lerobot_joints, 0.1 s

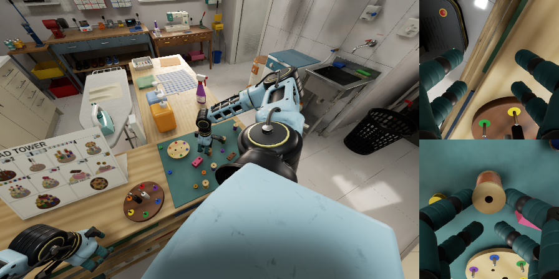R joints 72 90 -109 109 76 -56 -80, 334 -441 62, 0 -1 -100, -24 97 -1, 24, tips 19 -20 131, 19 20 131, -19 13 129, -19 -14 129. L joints 94 26 -128 100 -93 54 65, 424 107 77, -1 0 -100, 99 -14 -1, 48, tips 19 32 131, 19 -32 131, -19 -32 131, -19 32 131. Torso joints 890. Base. Head -60 50. Camera 93 -68 684, 32 -55 -77, -86 -51 0
{"right_j1.pos": 72.4, "right_j2.pos": 89.8, "right_j3.pos": -109.0, "right_j4.pos": 108.9, "right_j5.pos": 75.8, "right_j6.pos": -55.7, "right_j7.pos": -80.4, "right_grip.pos": 22, "right_thumb_x.pos": 18.6, "right_thumb_y.pos": -20.1, "right_thumb_z.pos": 131.0, "right_index_x.pos": 18.6, "right_index_y.pos": 20.3, "right_index_z.pos": 131.3, "right_middle_x.pos": -18.6, "right_middle_y.pos": 13.1, "right_middle_z.pos": 129.1, "right_ring_x.pos": -18.6, "right_ring_y.pos": -13.9, "right_ring_z.pos": 129.3, "left_j1.pos": 93.8, "left_j2.pos": 26.0, "left_j3.pos": -127.5, "left_j4.pos": 100.0, "left_j5.pos": -92.8, "left_j6.pos": 54.1, "left_j7.pos": 65.3, "left_grip.pos": 43, "left_thumb_x.pos": 18.6, "left_thumb_y.pos": 32.0, "left_thumb_z.pos": 131.2, "left_index_x.pos": 18.6, "left_index_y.pos": -32.3, "left_index_z.pos": 131.0, "left_middle_x.pos": -18.6, "left_middle_y.pos": -31.6, "left_middle_z.pos": 131.1, "left_ring_x.pos": -18.6, "left_ring_y.pos": 31.9, "left_ring_z.pos": 131.0, "t1.pos": 889.5, "forward.pos": 0.0, "left.pos": 0.0, "turn_left.pos": 0.0, "pan.pos": -59.7, "tilt.pos": 50.5}

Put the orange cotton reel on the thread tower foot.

{"right_j1.pos": 75.7, "right_j2.pos": 90.0, "right_j3.pos": -104.5, "right_j4.pos": 114.4, "right_j5.pos": 76.8, "right_j6.pos": -64.2, "right_j7.pos": -75.9, "right_grip.pos": 8, "right_thumb_x.pos": 18.6, "right_thumb_y.pos": -15.1, "right_thumb_z.pos": 130.0, "right_index_x.pos": 18.6, "right_index_y.pos": 12.3, "right_index_z.pos": 129.3, "right_middle_x.pos": -18.6, "right_middle_y.pos": 12.1, "right_middle_z.pos": 129.1, "right_ring_x.pos": -18.6, "right_ring_y.pos": -12.9, "right_ring_z.pos": 129.3, "left_j1.pos": 93.7, "left_j2.pos": 26.1, "left_j3.pos": -127.5, "left_j4.pos": 99.9, "left_j5.pos": -92.8, "left_j6.pos": 54.1, "left_j7.pos": 65.2, "left_grip.pos": 43, "left_thumb_x.pos": 18.6, "left_thumb_y.pos": 32.1, "left_thumb_z.pos": 131.2, "left_index_x.pos": 18.6, "left_index_y.pos": -32.4, "left_index_z.pos": 131.3, "left_middle_x.pos": -18.6, "left_middle_y.pos": -31.7, "left_middle_z.pos": 131.4, "left_ring_x.pos": -18.6, "left_ring_y.pos": 32.5, "left_ring_z.pos": 131.1, "t1.pos": 889.5, "forward.pos": 0.0, "left.pos": 0.0, "turn_left.pos": 0.0, "pan.pos": -59.6, "tilt.pos": 50.5}
